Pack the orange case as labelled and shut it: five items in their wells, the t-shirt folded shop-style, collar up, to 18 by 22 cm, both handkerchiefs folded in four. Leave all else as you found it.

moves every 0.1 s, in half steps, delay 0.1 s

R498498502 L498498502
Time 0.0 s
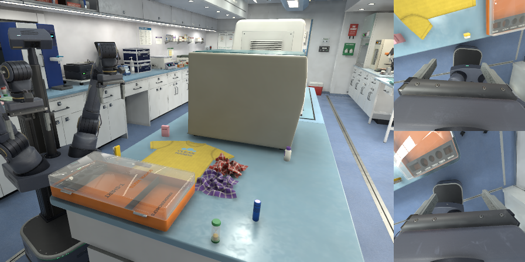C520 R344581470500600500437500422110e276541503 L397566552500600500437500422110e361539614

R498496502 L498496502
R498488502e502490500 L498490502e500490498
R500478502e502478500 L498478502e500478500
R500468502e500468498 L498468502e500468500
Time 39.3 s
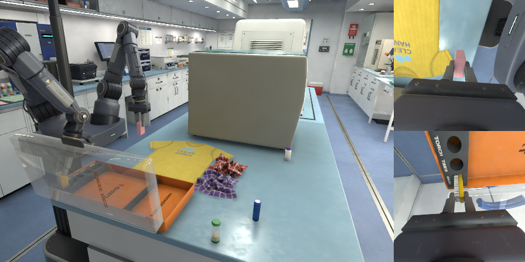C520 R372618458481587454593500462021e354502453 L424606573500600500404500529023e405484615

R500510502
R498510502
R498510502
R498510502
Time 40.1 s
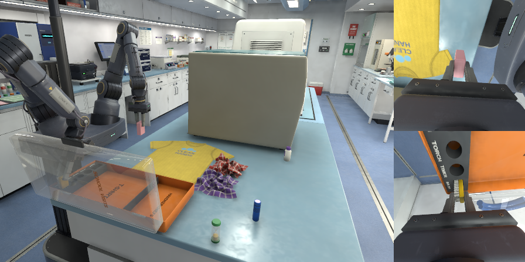C520 R372623458481587454593500462021e358508449 L424606573500600500404500529023e404484615

R500510502
R498498502
R498498500
R498500500
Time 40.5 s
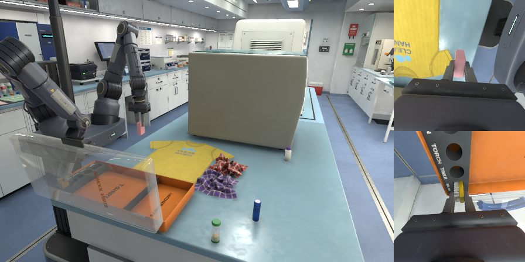C520 R372623458481586454593500462021e358508449 L424606573500600500404500529023e405484615

hold
hold
hold
R498500502500500500519
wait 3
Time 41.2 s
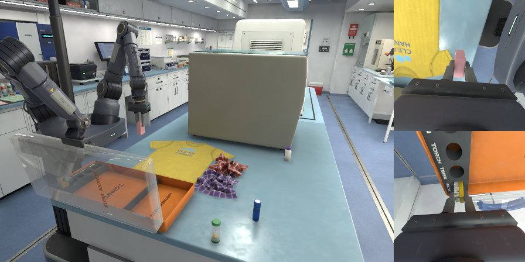C520 R372623458481586453593500462021e358508449 L424606573500600500404500529023e404484615

hold
R498498500
hold
hold
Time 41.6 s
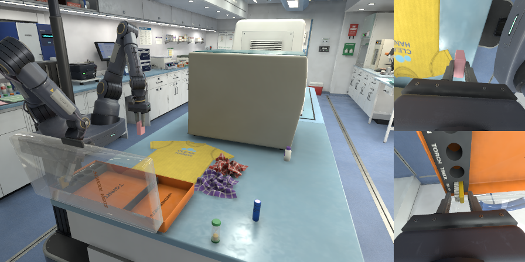C520 R372623458481587454593500462040e358508449 L424606573500600500404500529023e404484615

hold
hold
hold
R500500504
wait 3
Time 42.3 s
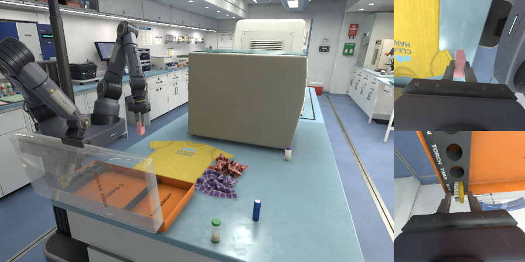C520 R372623458481587454593500462040e359508449 L424606573500600500404500529023e404484615

R500476506 L498498500
R503454510500500498500 L496498498
R507438516500504496500 L494498494
R511432519505510492503 L491500487500502500500
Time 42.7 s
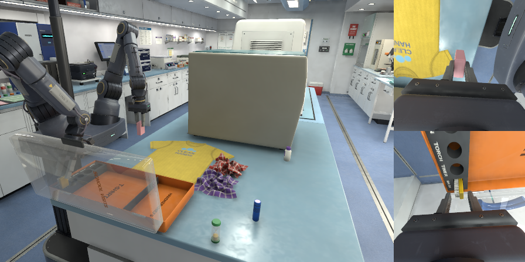C520 R373617460481587454593500462040e353500455 L424606572500600500404500529023e405484615

R523436518509518489500 L486500475500504500500
R535448512511524485506 L480498465500506500500
R550460505511526485500 L475498456500506500500
R558466500511526485500 L471498450498506500500
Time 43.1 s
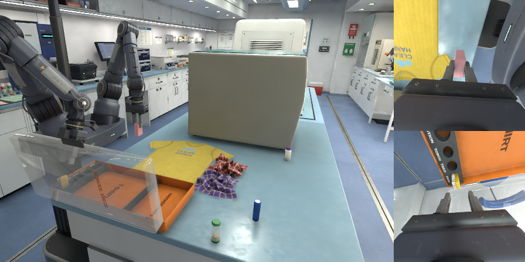C520 R381603463484592463584493447046e342491465 L420606565500600501405500533023e407485609

R560470498511526483500 L469500448498506500500
R561472494511526483504 L469500446500506500500
R559476492511526485500 L469498446500506500500
R551480491511526487500 L473498450
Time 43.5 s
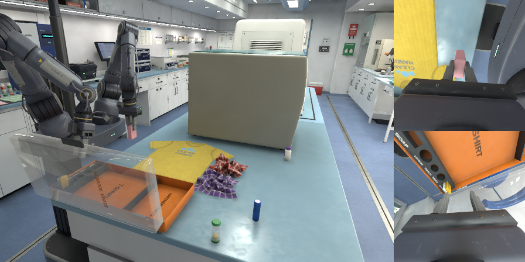C520 R394598461489596474571489431050e342491465 L414606553500600500407500537023e409485600

R547480491511528487500 L473500452
R543482489509530491504e511514481 L475500452
R543484489509530493500 L475500452
R545484489509530493500 L475502452
